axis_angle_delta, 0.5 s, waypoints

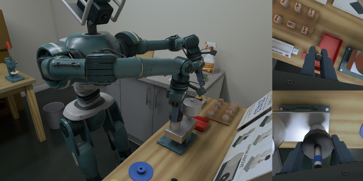R 465 36 153, 0 0 -100, 24 -97 0, 55. L 462 300 206, 39 7 -92, 16 -99 0, 11. Base. Camera 738 -570 573, -56 71 -43, 78 62 1

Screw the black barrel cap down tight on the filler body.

right position: 0.0 -0.1 0.0; rotation: 0.01 0.00 -1.00 56.7; gripper: 4.5
left position: 0.0 0.0 0.1; gripper: 0.0
base: 0.0 0.0 0.0
